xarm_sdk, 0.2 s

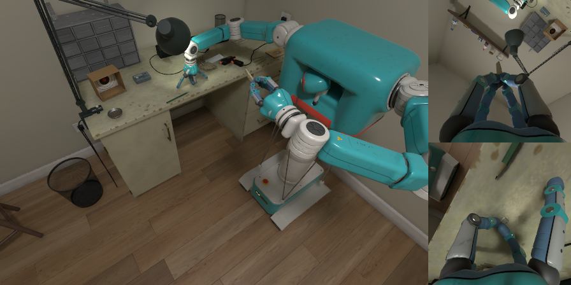R 362 -591 761, -1 -1 -100, -8 -100 1, 0, tips 0 -8 117, 89 0 114, 0 6 115, -91 0 113. L 488 10 1164, -14 -99 4, 14 -6 -99, 4, tips 0 9 124, 5 0 123, 0 -8 123, -5 0 123. Camera 881 372 1540, -37 -52 -77, -82 57 1
right.set_servo_cartesian([362.0, -591.3, 761.2, 179.7, 0.3, -4.8])
right.set_gripper_position(0)
right.move_thumb(0.0, -7.6, 117.4)
right.move_index(89.4, 0.0, 114.0)
right.move_middle(0.0, 5.6, 115.1)
right.move_ring(-90.8, 0.0, 113.2)
left.set_servo_cartesian([488.1, 9.7, 1163.8, -87.4, 8.5, 172.1])
left.set_gripper_position(29)
left.move_thumb(0.0, 9.4, 123.5)
left.move_index(5.4, 0.0, 122.8)
left.move_middle(0.0, -8.3, 123.3)
left.move_ring(-5.2, 0.0, 123.2)

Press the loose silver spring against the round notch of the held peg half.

right.set_servo_cartesian([362.1, -591.3, 761.3, 179.7, 0.3, -4.8])
right.set_gripper_position(175)
right.move_thumb(0.0, -19.8, 122.9)
right.move_index(95.9, 0.0, 108.3)
right.move_middle(0.0, 19.7, 122.7)
right.move_ring(-96.0, 0.0, 108.2)
left.set_servo_cartesian([488.1, 9.8, 1164.0, -87.4, 8.5, 172.2])
left.set_gripper_position(0)
left.move_thumb(2.0, -9.7, 111.4)
left.move_index(-11.8, 0.0, 111.5)
left.move_middle(5.0, 16.8, 105.3)
left.move_ring(4.8, 1.0, 117.1)
